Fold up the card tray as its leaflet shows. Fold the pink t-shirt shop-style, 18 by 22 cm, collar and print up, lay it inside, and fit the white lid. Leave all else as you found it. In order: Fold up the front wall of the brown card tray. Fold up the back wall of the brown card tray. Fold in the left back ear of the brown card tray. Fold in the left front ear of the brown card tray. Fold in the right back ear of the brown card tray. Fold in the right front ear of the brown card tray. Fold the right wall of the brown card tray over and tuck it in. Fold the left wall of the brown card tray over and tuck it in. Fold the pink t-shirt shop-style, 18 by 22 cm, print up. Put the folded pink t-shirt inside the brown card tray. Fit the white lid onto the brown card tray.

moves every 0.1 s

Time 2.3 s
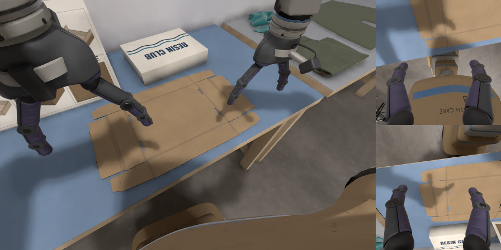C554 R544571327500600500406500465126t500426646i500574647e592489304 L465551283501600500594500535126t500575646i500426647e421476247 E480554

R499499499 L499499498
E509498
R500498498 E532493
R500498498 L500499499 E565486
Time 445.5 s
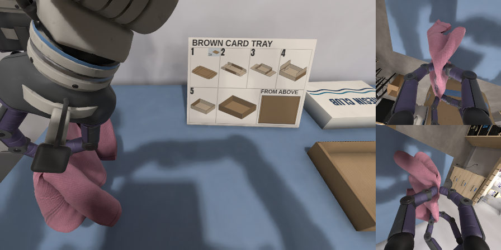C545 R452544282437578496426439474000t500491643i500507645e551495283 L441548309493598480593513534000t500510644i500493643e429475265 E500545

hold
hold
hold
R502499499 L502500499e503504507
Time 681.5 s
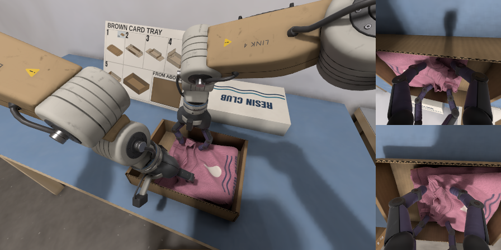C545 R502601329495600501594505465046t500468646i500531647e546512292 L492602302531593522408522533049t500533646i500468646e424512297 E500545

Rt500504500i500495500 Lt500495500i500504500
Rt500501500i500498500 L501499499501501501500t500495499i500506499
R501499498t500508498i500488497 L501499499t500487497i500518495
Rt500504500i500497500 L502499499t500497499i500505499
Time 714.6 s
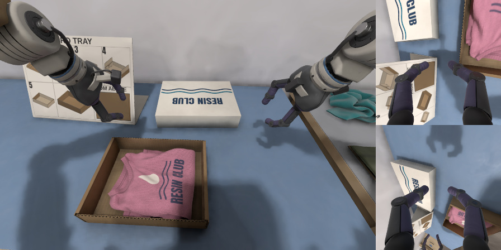C545 R553570334478587544500545411039t500471646i500528647e614503274 L454570339522587543500544410039t500528646i500472647e392503281 E500545

R500513528506499501500 L513513523507501499500
R500514530507499501500 L513514525508501499500
R500515530508499501500 L514515526508501498500
R499515530508499502500 L514515526508501498500
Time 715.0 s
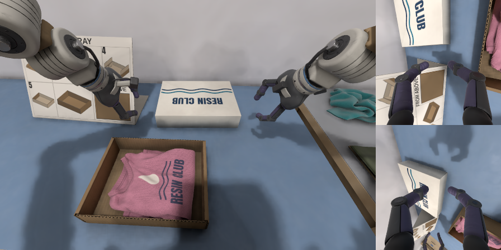C545 R553577347476582551500553415039t500471646i500528647e613509279 L460577351524582552500553415039t500528646i500472647e396509287 E500545

R499514531508500502500 L513515525508501498500e512514513
R500515530508500501500 L512515525508501498500
R499516530507499501500e493515512 L510516526507501499500
R499517529505500501500 L506517526
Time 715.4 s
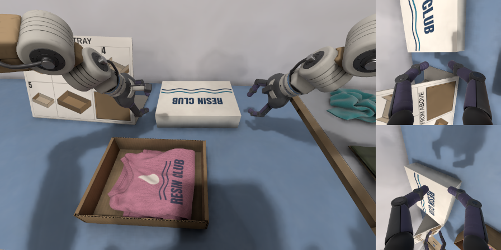C545 R553584361475577558500560420039t500471646i500528647e611516283 L464585362526577558499561420039t500528646i500472647e401515292 E500545

R498518529 L504518527
R498519528 L502519527
R498519528 L501519527
R497520527 L501519526
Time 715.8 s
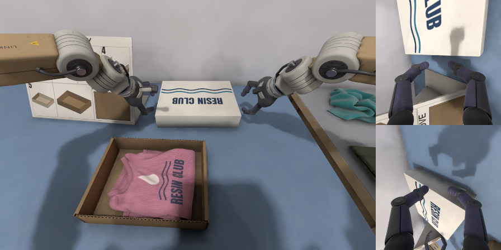C545 R553593374475576559500561421039t500471646i500528647e605522290 L465594374526577559499561421039t500528646i500472647e407522297 E500545

R497520526 L502519524
R497517519 L502516518
R497512512 L502512512
R498506505 L502506505
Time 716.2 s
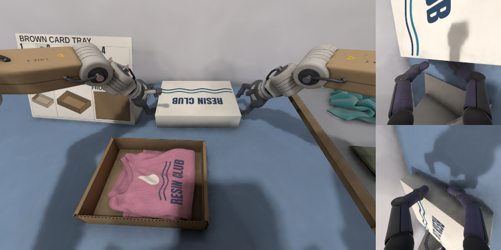C545 R552601381475576559500561421039t500471646i500528647e598528294 L466601382526577559499561421039t500528646i500472647e414529299 E500545

Le505502501
R499498499
L499498499
hold
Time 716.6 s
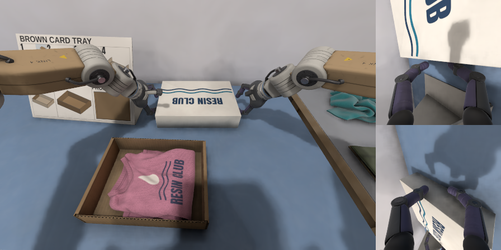C545 R552601382475576560499562421039t500471646i500528647e597529295 L466601382526576559499561421039t500528646i500472647e415529300 E500545

hold
R498499498 L501498498
R497499498 L502498499501500499500
R497498499 L503498499
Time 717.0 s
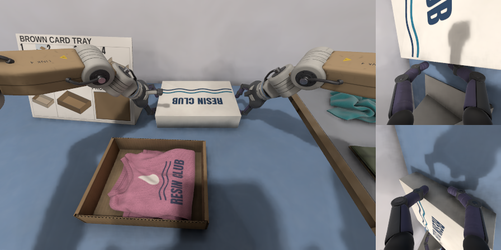C545 R551601382475576560499562421039t500471646i500528647e597529295 L467601382527576559500562421039t500528646i500472647e415529300 E500545

R497498499 L503499499
R496498498500499500500 L503499498
R497499498 L502499498
hold
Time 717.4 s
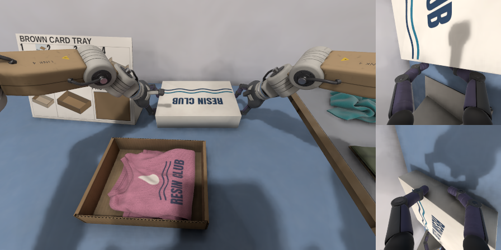C545 R550601382474576560500562421039t500471646i500528647e596529295 L468601382527576560500562421039t500528646i500472647e415530300 E500545

hold
R499498498
hold
L500498499t500501500
R499498499 L501498499
R498498499 L502498499i500500499
Rt500501499 L502499498
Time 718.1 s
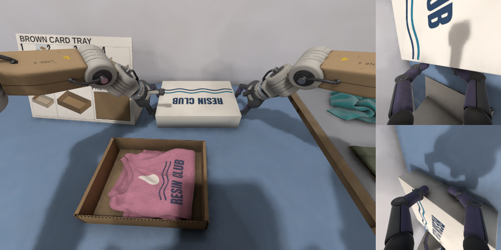C545 R549601382474576560500562421039t500471646i500528647e596529295 L469601382526576560500562421039t500529646i500473647e416530300 E500545

R497498498i500500499 L502499498
hold
hold
R497499499 L502498498i500499500
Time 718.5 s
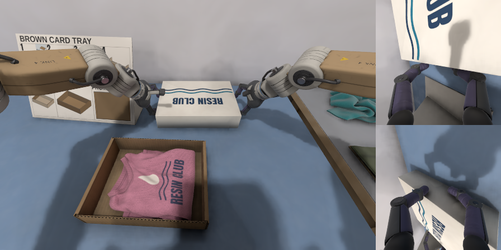C545 R549601382475576560500562421039t500472645i500528646e596529295 L469601382526576560500562421039t500529646i500472646e416530300 E500545

hold
R497498498t500500501
Li500499501
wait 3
R497496499i500500501 L502497499
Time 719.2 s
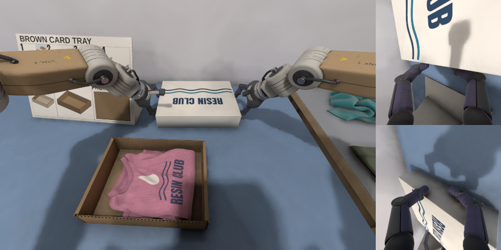C545 R549601382475576560500562421039t500472646i500528646e596529295 L469601382526576560500562421039t500529646i500473647e416530300 E500545

R497493499 L502493499
R497488498 L502488499t500499500
R497483498 L502483498
R497480498 L503480497
